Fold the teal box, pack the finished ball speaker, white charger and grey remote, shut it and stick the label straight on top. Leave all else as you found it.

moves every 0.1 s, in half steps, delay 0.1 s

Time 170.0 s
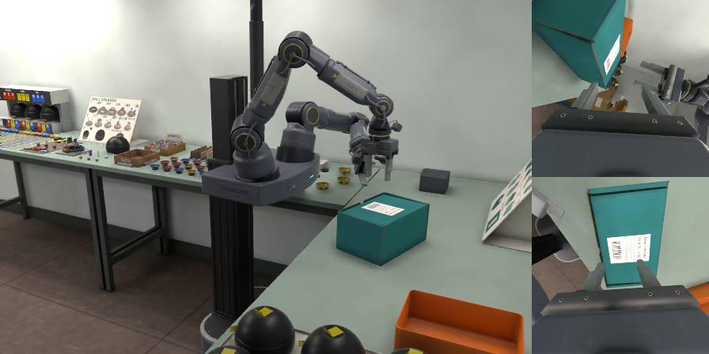C517 R587614615502600499569498428067e520516621 L587623648495521402520404479080e600605783

R497474504
R498492502
hold
hold
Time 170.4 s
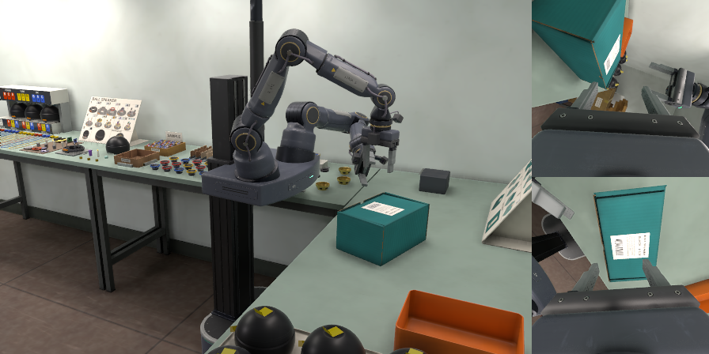C517 R587609615500600500569500428080e517514621 L587624648495521402520404479080e600605783

hold
hold
hold
hold
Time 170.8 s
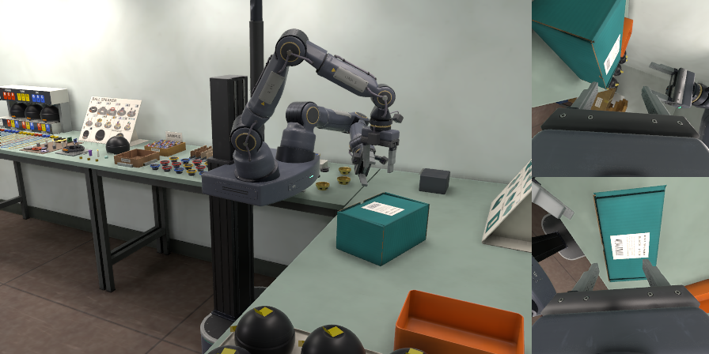C517 R587609615500600500569500428080e517514621 L587624648495521402520404479080e600605783

hold
hold
hold
hold
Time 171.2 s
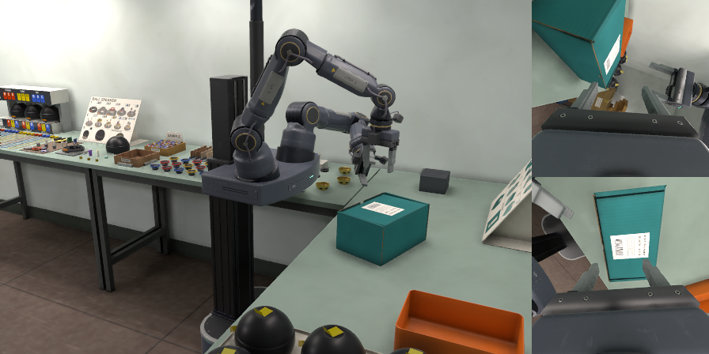C517 R587609615500600500569500428080e517514621 L587624648495521402520404479080e600605783

done
